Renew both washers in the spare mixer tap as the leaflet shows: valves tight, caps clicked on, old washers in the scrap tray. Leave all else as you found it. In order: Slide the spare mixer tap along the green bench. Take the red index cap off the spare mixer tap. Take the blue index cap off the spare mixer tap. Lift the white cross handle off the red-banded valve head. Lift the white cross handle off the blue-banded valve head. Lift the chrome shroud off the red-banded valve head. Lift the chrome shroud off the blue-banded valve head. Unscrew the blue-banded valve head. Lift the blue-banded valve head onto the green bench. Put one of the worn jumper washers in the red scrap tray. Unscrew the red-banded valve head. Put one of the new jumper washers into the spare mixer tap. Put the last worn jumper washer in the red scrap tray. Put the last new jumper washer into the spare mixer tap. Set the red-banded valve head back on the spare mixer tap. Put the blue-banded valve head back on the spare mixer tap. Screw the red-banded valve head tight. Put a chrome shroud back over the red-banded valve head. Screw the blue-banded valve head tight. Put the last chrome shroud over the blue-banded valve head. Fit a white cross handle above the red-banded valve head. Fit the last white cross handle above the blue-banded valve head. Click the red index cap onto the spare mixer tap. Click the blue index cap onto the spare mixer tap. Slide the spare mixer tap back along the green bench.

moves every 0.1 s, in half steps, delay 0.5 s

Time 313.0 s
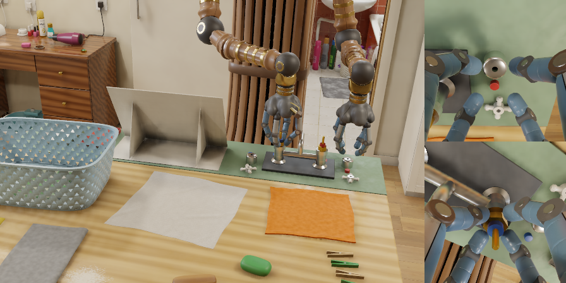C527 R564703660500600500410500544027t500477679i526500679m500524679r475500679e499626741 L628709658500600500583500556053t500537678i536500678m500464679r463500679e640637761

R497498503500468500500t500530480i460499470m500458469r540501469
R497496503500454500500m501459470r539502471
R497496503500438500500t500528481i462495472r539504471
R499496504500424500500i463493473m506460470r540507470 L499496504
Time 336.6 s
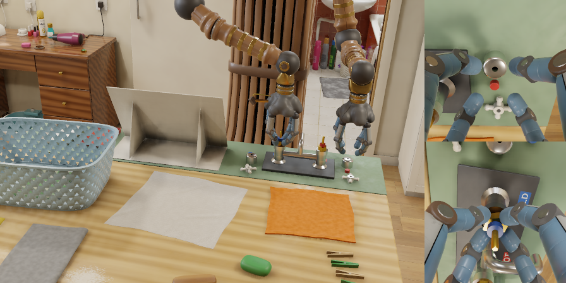C527 R564703659500600500568500573024t500478679i520501678m500522679r479499678e480594708 L628708658500600500583500556053t500537678i536500678m500464679r463500679e640637762

R502494504500404500500e514468480
R502494504500412500500e523448469
R500494503501442498500i475495484r525504485e521450471
R500494503501468498500
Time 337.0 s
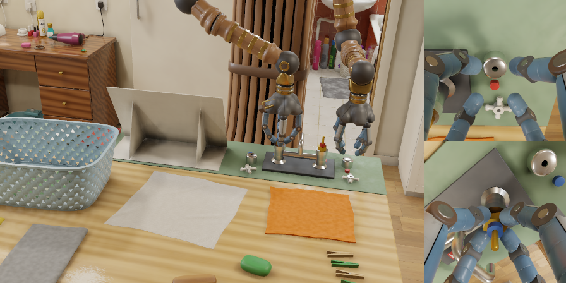C527 R564702659500600500498500600025t500478679i520501678m500522679r479499678e481587703 L628708658500600500583500556053t500537678i536500678m500464679r463500679e640637762

R499492504500476500500
R499494504500478500500
R499494504500478500500e511488493
R499496504500478500500e516480490
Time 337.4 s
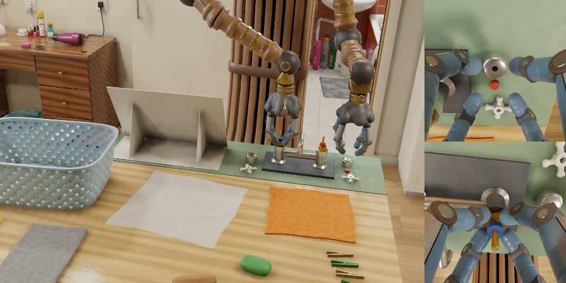C527 R564702659500600500432500573025t500478679i520501678m500522679r479499678e483578698 L628708658500600500583500556053t500537678i536500678m500464679r463500679e640637762

R500496503500478500500e517478488
R502498504500478500500e532456480
R499496504497480500500e555422468
R497492500e545436477
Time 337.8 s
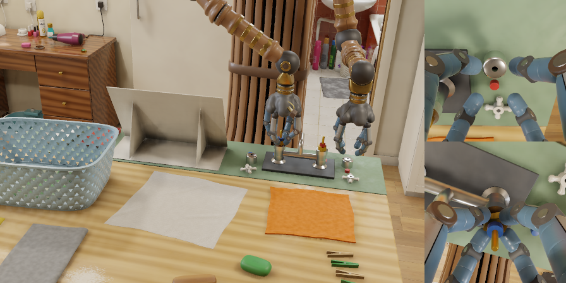C527 R564702659500600500418500557025t500478679i520501678m500523679r479500678e484575696 L628708658500600500583500556053t500537678i536500678m500464679r463500679e640637762

R496492499500498500500e516478493
Re503500500
R496498502i475495485m497473485
hold
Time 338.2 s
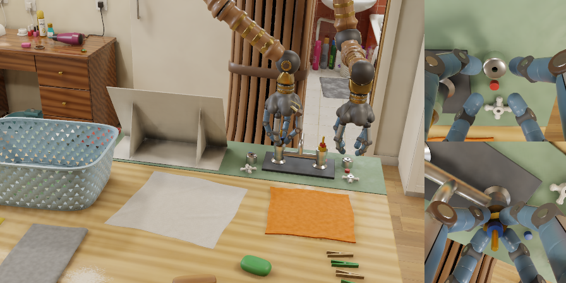C527 R565702660500600500409500541025t500478679i520501678m500523679r479500678e489568693 L628708658500600500583500556053t500537678i536500678m500464679r463500679e640637762

R500492503502506501500
R500484503503510500500e483510504
R499470502501512498500e472508503
R494460508500514500500e473492498
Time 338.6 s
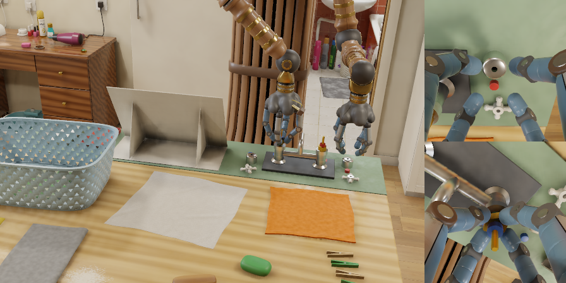C527 R564701660500600499407500537025t500478679i520500678m500523679r479500678e494559690 L628708658500600500583500556053t500537678i536500678m500464679r463500679e640637762

R480474528500522500500e470486499
R465502552500530500500e461496504
R454530566500546500500
R453548570500560500500e443558526
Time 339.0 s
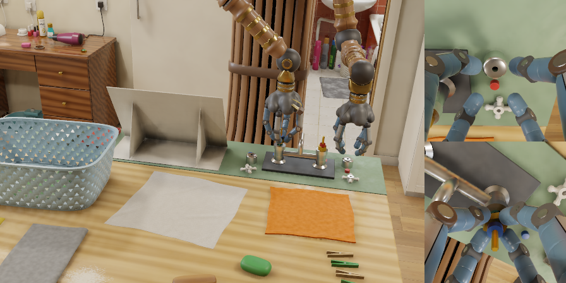C527 R565700659500600500409500541025t500478679i520500678m500523679r479500678e493559690 L628708658500600500583500556053t500537678i536500678m500464679r463500679e640637762

R453558567500566500500e440574536
R456562567500568500500e450570536
R460562558500562500500e461562535
R468558549500554500500e472558534
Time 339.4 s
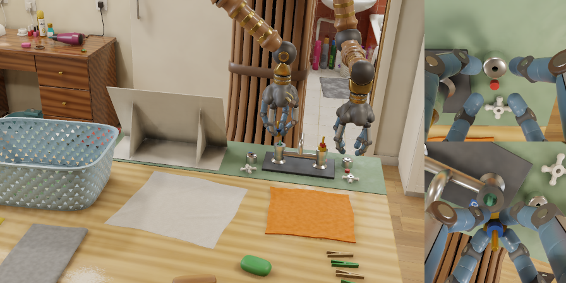C527 R560696665500600500417500555025t500478679i520500678m500523679r479500678e485557690 L628708658500600500583500556053t500537678i536500678m500464679r463500679e640637762

R480550530500536500500i475494485m497472484r526504484e488546527
R490544515500520500500e503536518
R496530505
R499514504
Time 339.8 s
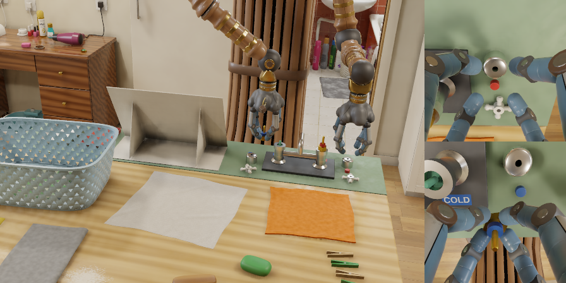C527 R550708679500600500453500588025t500478679i520500678m500523679r478500678e472570696 L627708658500600500583500556053t500537678i536500678m500464679r463500679e640637762

R499504502
hold
hold
hold
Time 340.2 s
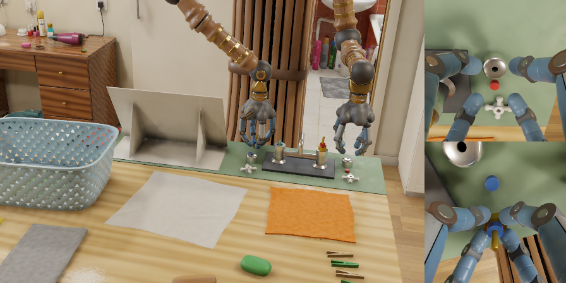C527 R545720686500600500481500598025t500478679i520500678m500523679r479500678e469581703 L628708658500600500583500556053t500537678i536500678m500464679r463500679e640637762

Rt500510495i487497493m498485493r514502493e498510506
Rt500499500i499500500m500499500r501500500e492516509
R499502504500498500500i501500500m500501500r499500500e493518512
Rt500499500i501500500m500501500r498500500e495518512
R499502502500498500500t500499499i502500499m500502499r498501499
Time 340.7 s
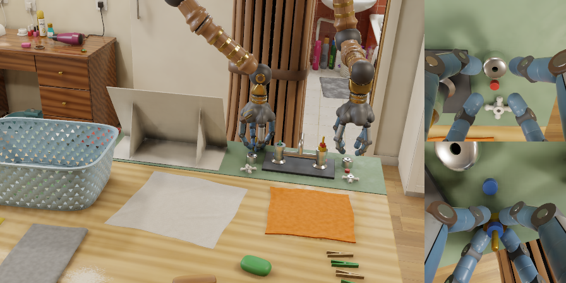C527 R545722686500600500481500598025t500478679i520500678m500523679r479500678e470582703 L628708658500600500583500556053t500537678i536500678m500464679r463500679e640637762

R499500502500496500500t500498499i502500499m500502499r498501499
R500490503t500492499i510499500m500508499r491500500
R499480504
R497464503t500495500i507499501m500505500r495500501
